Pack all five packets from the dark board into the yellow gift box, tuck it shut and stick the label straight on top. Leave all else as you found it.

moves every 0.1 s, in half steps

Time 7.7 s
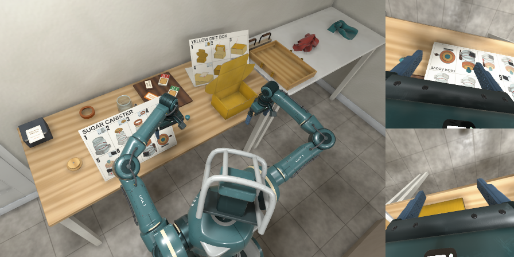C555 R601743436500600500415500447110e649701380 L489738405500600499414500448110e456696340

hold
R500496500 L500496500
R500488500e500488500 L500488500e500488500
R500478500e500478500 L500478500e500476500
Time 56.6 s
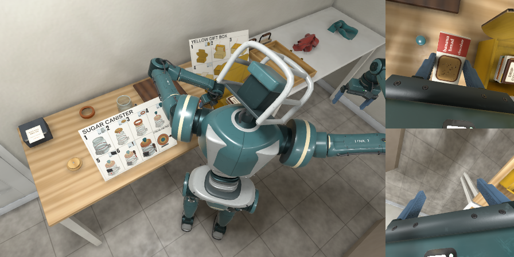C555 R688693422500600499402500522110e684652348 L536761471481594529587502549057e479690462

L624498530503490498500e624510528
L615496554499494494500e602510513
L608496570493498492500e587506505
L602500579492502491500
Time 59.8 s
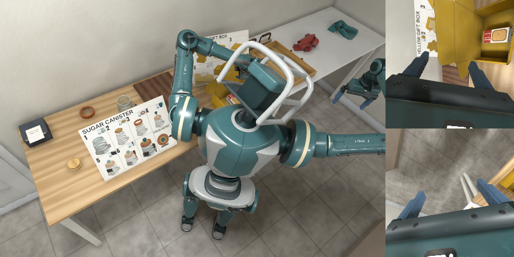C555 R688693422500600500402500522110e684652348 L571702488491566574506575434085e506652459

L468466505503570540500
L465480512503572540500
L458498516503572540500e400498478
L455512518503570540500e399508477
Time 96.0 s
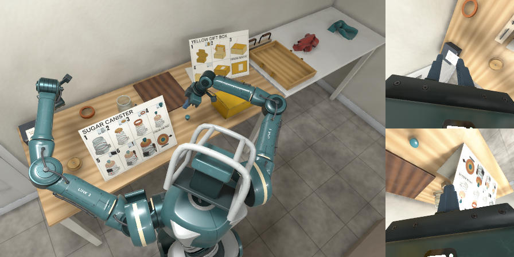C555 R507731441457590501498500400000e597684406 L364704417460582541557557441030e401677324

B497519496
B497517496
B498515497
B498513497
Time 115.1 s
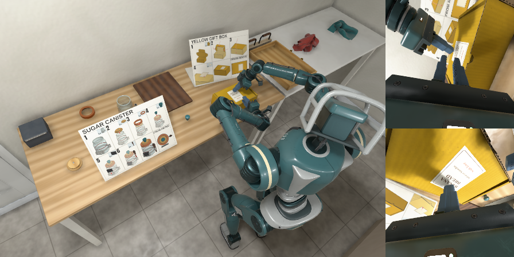C555 R585764505458591501497500400000e670702464 L593757483469517593509598485015e548707422

R515516479 L504492488
R505520492e507502500
R499516498e499500498
R501502497
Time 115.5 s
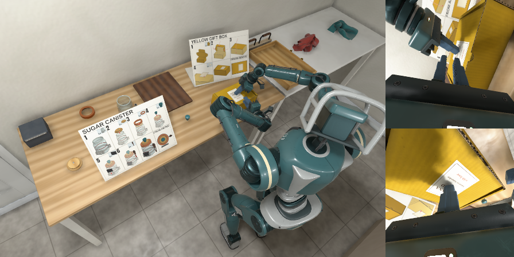C555 R586767502458591501497500400000e673702464 L594756481469517593509598485015e548707422

R505490490 L500500500
R511478484
R516484476
R520504471
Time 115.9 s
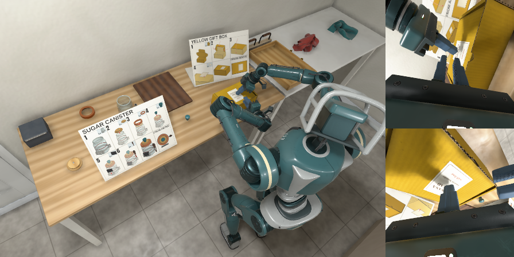C555 R589764498458591501497500400000e677699464 L594756481469517593509598485015e548707422

R514518480
R504520495
R499516498
hold
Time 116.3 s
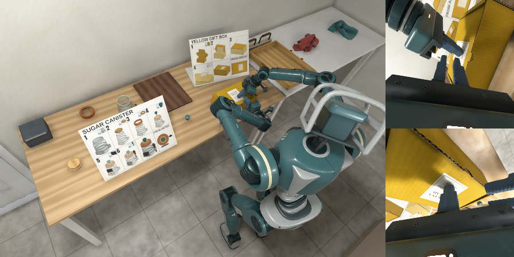C555 R590767496458591502497500400000e679700464 L594756481469517593509598485015e548707422

hold
hold
R502476499 L489476478500500500540
R508446502500498500540e509466495 L480452459500500500540
R529430508500500500540e527464495 L477442451500500500540
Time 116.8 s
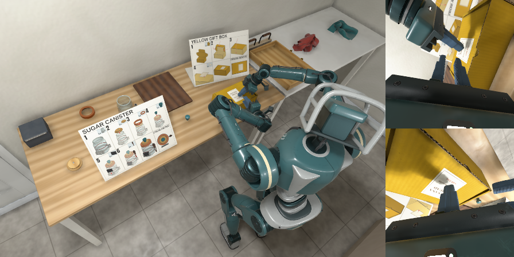C555 R591762496458591501497500400001e680696464 L592751476469517593509598485024e545703420

R552438513500500500540e548470494 L477442451500498500540
R568446520500500500540 L478442452500498500537
R575454520499500498540 L478444452
R579454522500500500540 L477444451e474452473
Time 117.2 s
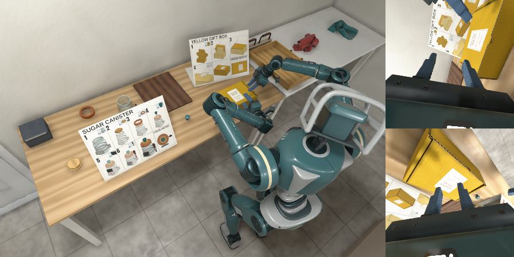C555 R602750499458591501497500400033e692691462 L588740467469518593509598484055e537694415

R579454522500500500533 L479448454e483442473
R578454521 L489468474e494458483
R571456520 L496488493e501482495
R545474512
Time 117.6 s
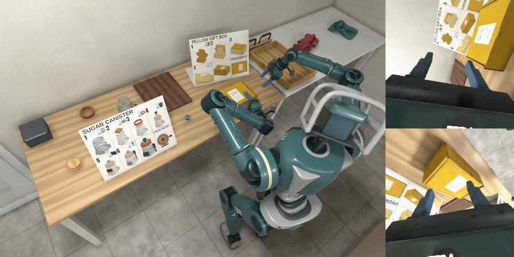C555 R622739504458591501497500400070e705689459 L584731459469517593509598485070e535686411

R515492505
hold
hold
hold
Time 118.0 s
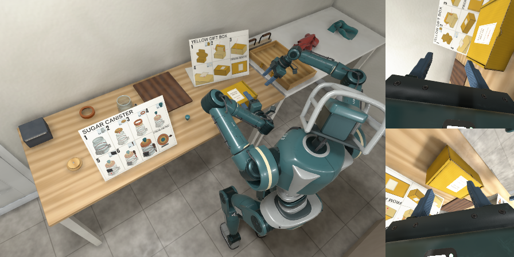C555 R624738504458591501497500400070e706688458 L584731459468517593509598485070e536686411

hold
hold
hold
hold
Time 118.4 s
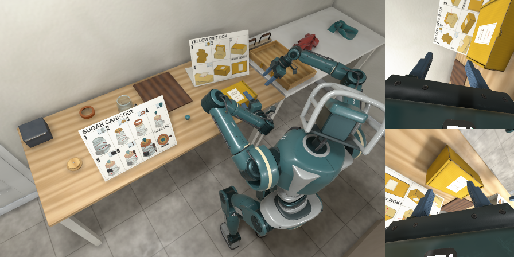C555 R624738504458591501497500400070e706688458 L584731460468517593509598485070e536686411

hold
hold
hold
hold
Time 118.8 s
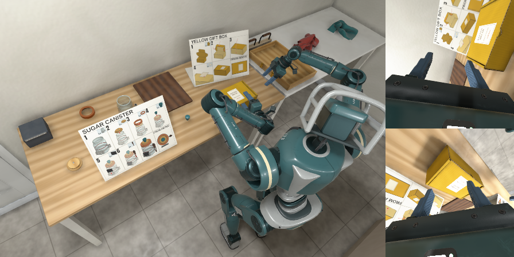C555 R624738504458591501497500400070e706689458 L584731460468517593509598485070e536686411

done
